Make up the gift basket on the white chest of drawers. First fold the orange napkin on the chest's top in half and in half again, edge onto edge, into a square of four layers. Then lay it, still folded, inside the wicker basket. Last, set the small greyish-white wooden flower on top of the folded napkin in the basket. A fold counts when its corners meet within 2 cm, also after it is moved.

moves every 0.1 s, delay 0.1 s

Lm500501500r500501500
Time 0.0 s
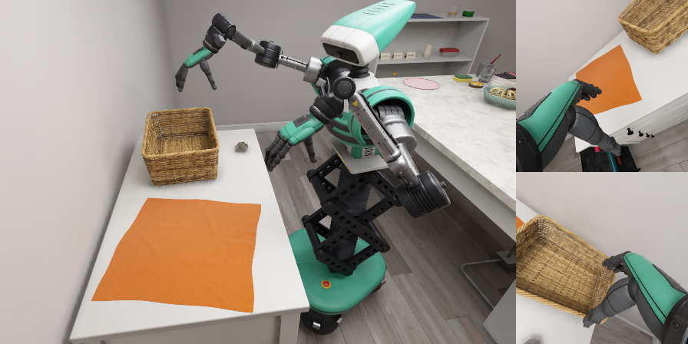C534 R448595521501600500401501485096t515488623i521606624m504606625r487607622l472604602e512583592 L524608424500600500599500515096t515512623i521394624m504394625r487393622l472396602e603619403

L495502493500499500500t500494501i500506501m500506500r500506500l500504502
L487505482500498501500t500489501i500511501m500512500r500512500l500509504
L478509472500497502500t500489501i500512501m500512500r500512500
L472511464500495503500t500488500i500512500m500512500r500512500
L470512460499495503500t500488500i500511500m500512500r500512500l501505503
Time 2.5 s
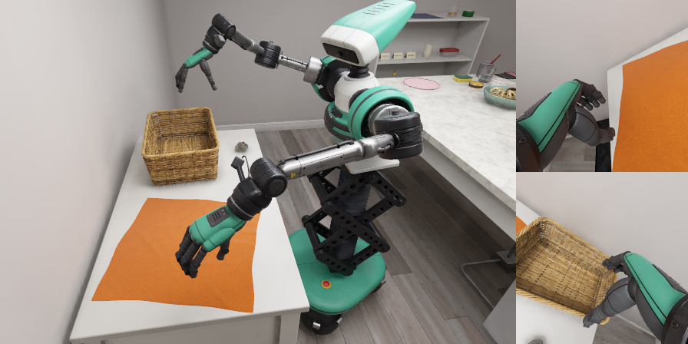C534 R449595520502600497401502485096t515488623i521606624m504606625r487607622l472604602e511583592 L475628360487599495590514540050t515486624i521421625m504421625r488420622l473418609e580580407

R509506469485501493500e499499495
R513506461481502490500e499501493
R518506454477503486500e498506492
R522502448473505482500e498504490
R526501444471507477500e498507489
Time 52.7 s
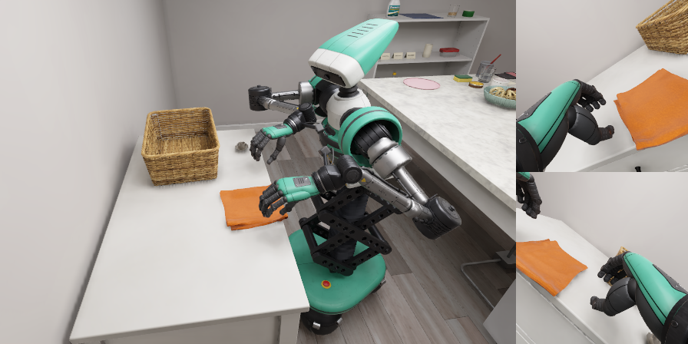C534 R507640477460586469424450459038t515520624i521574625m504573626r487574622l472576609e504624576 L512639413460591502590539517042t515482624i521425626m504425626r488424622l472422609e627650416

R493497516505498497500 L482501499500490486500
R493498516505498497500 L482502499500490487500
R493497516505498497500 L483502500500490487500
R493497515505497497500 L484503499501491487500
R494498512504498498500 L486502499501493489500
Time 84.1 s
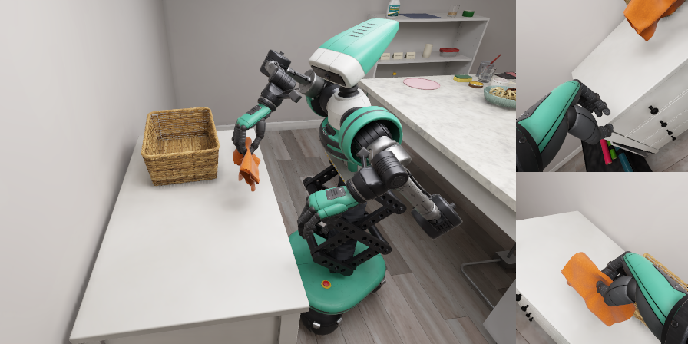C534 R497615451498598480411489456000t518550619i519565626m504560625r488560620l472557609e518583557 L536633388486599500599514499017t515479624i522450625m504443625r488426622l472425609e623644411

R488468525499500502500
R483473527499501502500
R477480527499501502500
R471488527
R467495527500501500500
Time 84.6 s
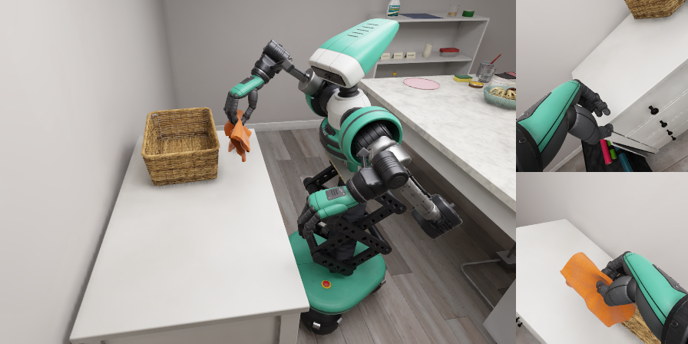C534 R489600464494597478411485457000t518550619i519565626m504560625r488560620l472557609e516580569 L536633388486599500599514499017t515479624i522450625m504443625r488426622l472425609e623644411

R466499527
R466501526500501500500e495505518
R466501526500501500500
R466501526501502500500
R466501525
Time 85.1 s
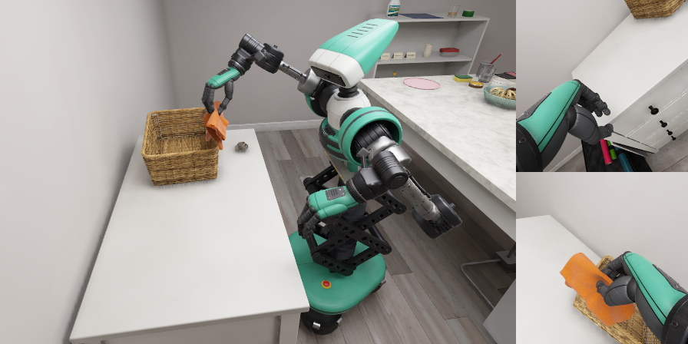C534 R470599478494597478411485458000t518550619i519565626m504560625r488560620l472557609e513584579 L536633388486599500599514499017t515479624i522450625m504443625r488426622l472425609e623644411

R466501525500501500500
R467501526500501500500
R467500527
R466500526500501500500
R466501525500502500500e498504503
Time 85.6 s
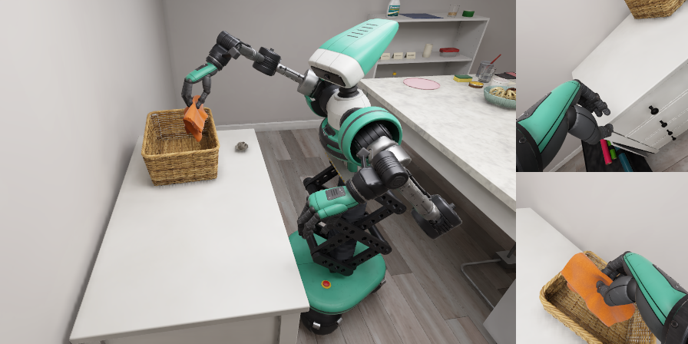C534 R451599492494598479410486459000t518550619i519565626m504560625r488560620l472557609e510589585 L536633388486599500599514499017t515479624i522450625m504443625r488426622l472425609e623644411

R467501525e499503503
R472500522e499502501
R479501516500501500500
R489500508
hold
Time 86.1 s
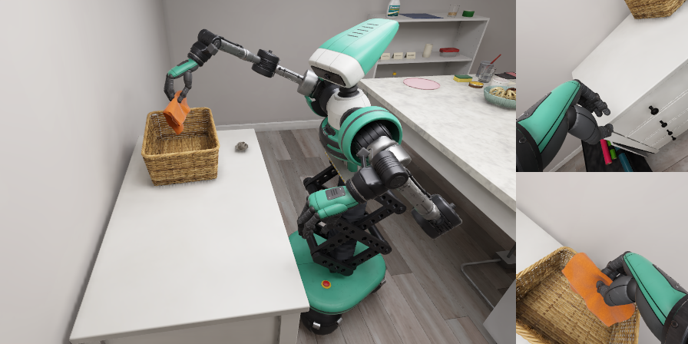C534 R435600504494598479409486461000t518550619i519565626m504560625r488560620l472557609e509590585 L536633388486599500599514499017t515479624i522450625m504443625r488426622l472425609e623644411

hold
hold
R500499501
hold
hold
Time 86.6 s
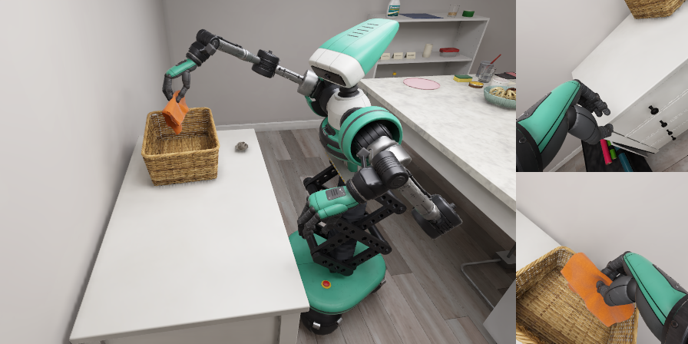C534 R434600505494598479409486462000t518550619i519565626m504560625r488560620l472557609e509591585 L536633388486599500599514499017t515479624i522450625m504443625r488426622l472425609e623644411

hold
hold
hold
hold
hold
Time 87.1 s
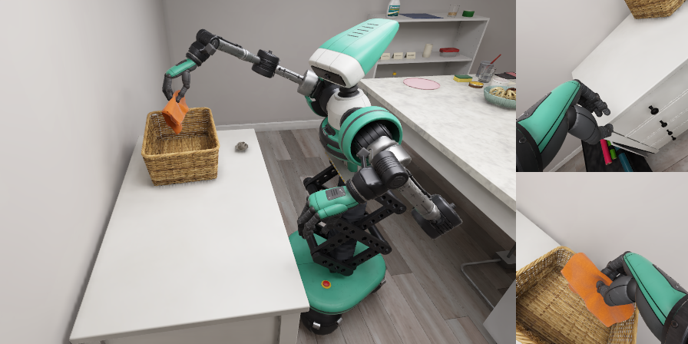C534 R434600505494598479409486462000t518550619i519565626m504560625r488560620l472557609e509591585 L536633388486599500599514499017t515479624i522450625m504443625r488426622l472425609e623644411

hold
hold
hold
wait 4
R492511503499498501500
R482522505499496503500
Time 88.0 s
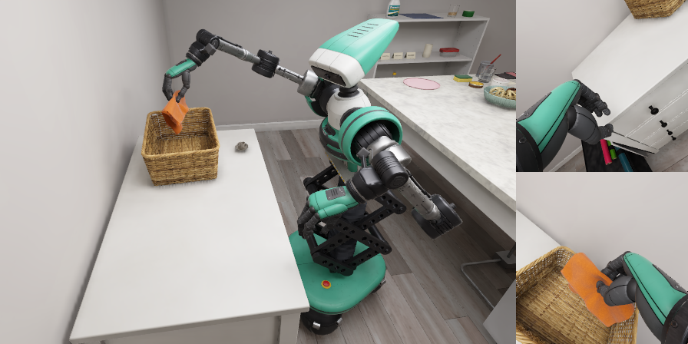C534 R434600505494598479409486462000t518550619i519565626m504560625r488560620l472557609e509591585 L536633388486599500599514499017t515479624i522450625m504443625r488426622l472425609e623644411

R475530507498495504500
R474532507498495504500
R476534507498495504500
R479533506498495504500
R485531504
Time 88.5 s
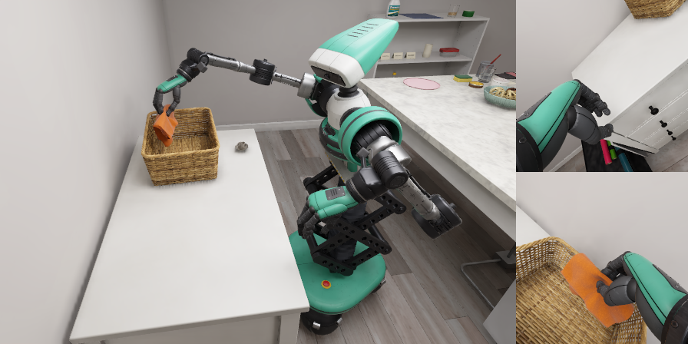C534 R422615508490596475414479454000t518550619i519565626m504560625r488560620l472557609e506601588 L536633388486599500599514499017t515479624i522450625m504443625r488426622l472425609e623644411

R492529502499498501500
R499527501500499499500e498509505
R506525502502500497500
R513519503503501495500
R517515503504502493500
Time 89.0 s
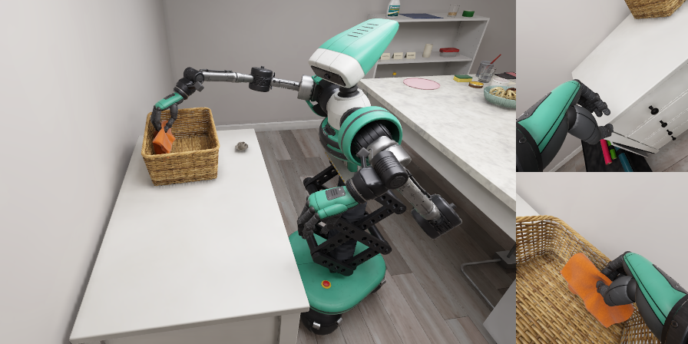C534 R419631509491596475415479451000t518550619i519565626m504560625r488560620l472557609e504609590 L536633388486599500599514499017t515479624i522450625m504443625r488426622l472425609e623644411

R519512504504502492500
R520511504504501492500
R521511504505502492500
R519511503505502492500
R511512502503502495500
